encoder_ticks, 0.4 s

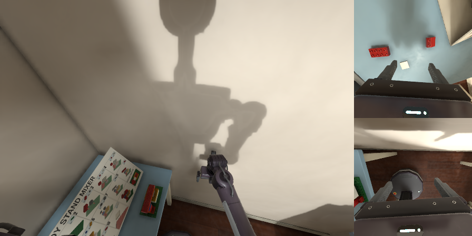R joints -4 1 -15 97 6 -93 9, 421 -139 148, 0 0 -100, 0 -100 0, 110. L joints -7 82 -111 111 31 -26 -50, -61 367 93, 0 0 -100, 79 -61 0, 82. Torso joints 915. Base. Camera 135 11 872, 73 7 -68, 10 -99 0
2006,2063,1875,3155,2121,984,2149,110,1974,2979,781,3314,2405,1747,1484,82,915,0,0,2048

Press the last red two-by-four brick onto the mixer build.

2007,2063,1876,3156,2121,983,2148,110,1912,2880,698,3068,2514,1862,1689,82,914,0,0,2048
